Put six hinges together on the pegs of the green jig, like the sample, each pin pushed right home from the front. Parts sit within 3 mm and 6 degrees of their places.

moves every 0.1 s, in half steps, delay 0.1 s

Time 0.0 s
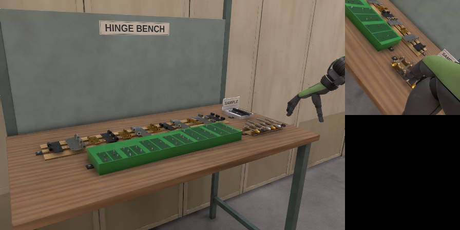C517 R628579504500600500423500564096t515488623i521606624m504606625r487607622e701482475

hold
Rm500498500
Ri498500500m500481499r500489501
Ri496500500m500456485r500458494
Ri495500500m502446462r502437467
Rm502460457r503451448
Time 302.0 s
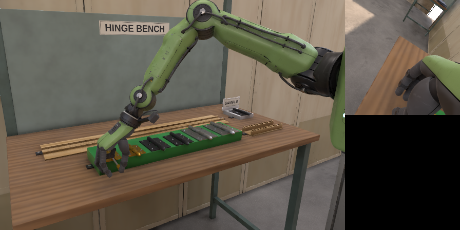C517 R457598430504600498410503456020t516529624i524565625m506564625r490540566e520495462

R477496535
R479498534502500498500
R485498522
R492500513
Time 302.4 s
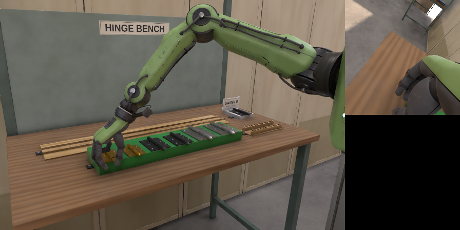C517 R452597437505600499410504456020t516529624i524565625m506564625r490540566e520497465

hold
Rt497500500
hold
Rt496501500
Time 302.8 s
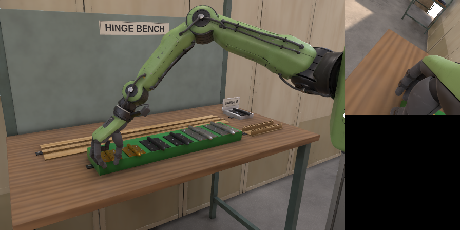C517 R452597438505600499410504456021t518529625i524565625m506564625r490540566e520498465

Rt495501500
R503498494
R506498489t495501499
R512498489498500502500t496501499
R519498494496498503500
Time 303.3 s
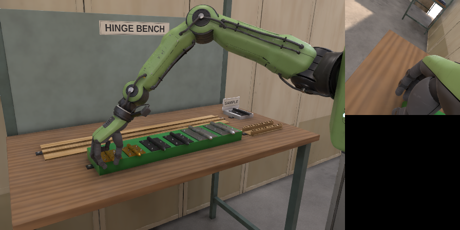C517 R452597437505600499410504456020t513530624i524565625m506564625r490540566e521497465

R522498503495498505500t501500500
R519498511495498505500t502499500
R512502518
R506504519
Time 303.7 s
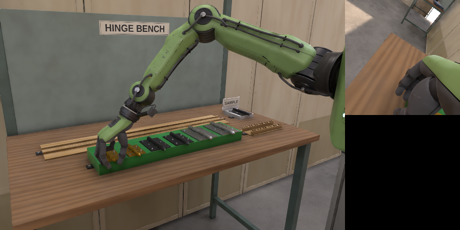C517 R456597438502600496411500455020t514529624i524565625m506564625r490540566e524497471

R497502520t501500500
R494500517
R490498515
R490496513
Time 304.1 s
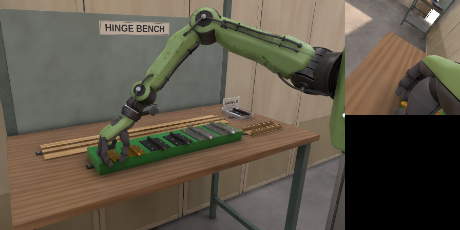C517 R456597442502600495411499455020t515529624i524565625m506565625r490540566e524499474

hold
hold
hold
R495496507497502504500
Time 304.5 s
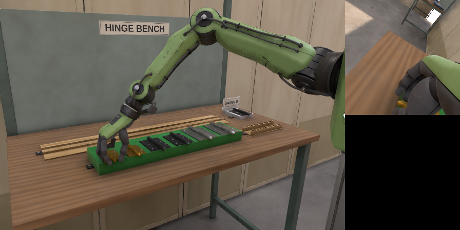C517 R455597442502600495411500454020t515529624i524565625m507564625r490540566e524499474

R495490509497502508500
R497486510494502511500
R497480506494502511500t500495500i500505500m499505499
R501476490493500509500t500487500i500513500m498515499
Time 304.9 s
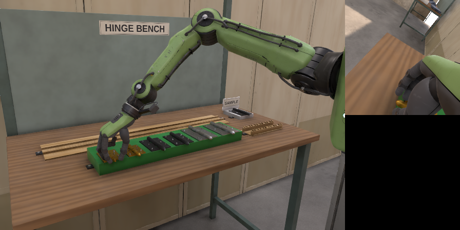C517 R455595443497600493411494455021t515529624i524565625m506565626r490540566e527499479

R510474473493496505500t500481500i500518500m500519500
R515472464494494503500i500514500
R517470462492494501500
R521470462490492501500
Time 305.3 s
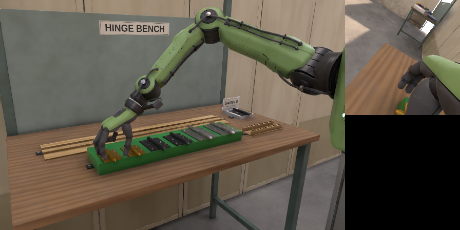C517 R457589438494599488413489453058t515511624i524583625m506584625r490540566e530496480

R523470461490490499500
R528470459490490497500
R530472458491490495500
R536474458491488493500
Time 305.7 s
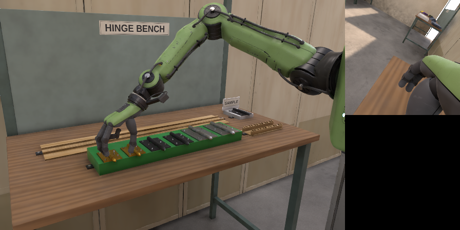C517 R462583429496598481416487448060t515509624i524584625m506585625r490540566e532493481

R538474461491486491500
R544476461491484489500
R547478462492484485500
R549482466492484483500
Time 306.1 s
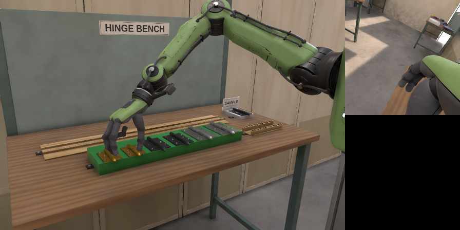C517 R471578421505597475421489440060t515509624i524584625m506585625r490540566e533490481

R548482470494484481500
R550486474494484481500
R550486476497486479500
R551486481497486477500
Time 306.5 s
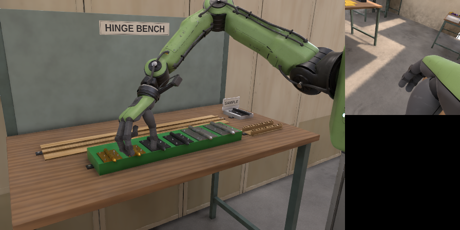C517 R481575414521594473427497432060t515509624i524584625m506585625r490540566e534487480

R550486485497486477500
R550488487499486478500
R550488491499486478500
R549488492501486476500
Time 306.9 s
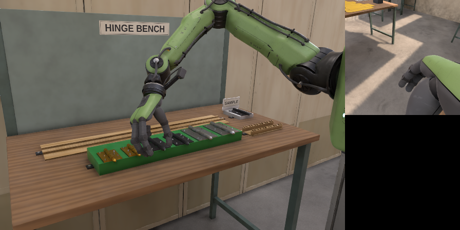C517 R492572411538589475434507425060t515509624i524584625m506585625r490540566e534484478

R545488496501486476500
R529490498
R512496500501496494500
hold
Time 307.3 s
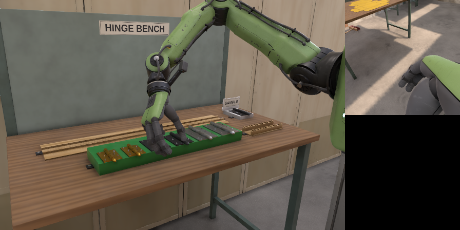C517 R500569410551583479442515420060t515509624i524584625m506585625r490540566e534483476

hold
hold
hold
hold
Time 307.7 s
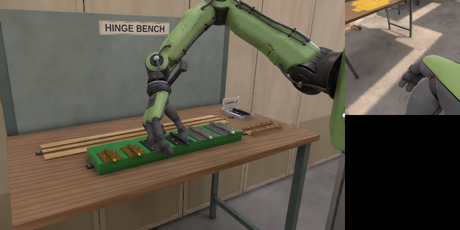C517 R501569411552583479442516420060t515509624i524584625m506585625r490540566e534483476

hold
hold
hold
hold
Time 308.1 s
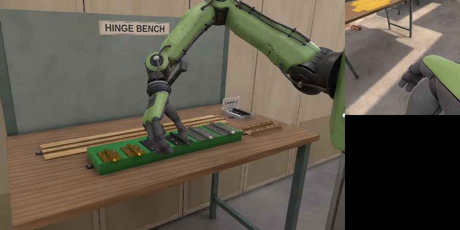C517 R501569411552583479442516420060t515509624i524584625m506585625r490540566e534483476

done
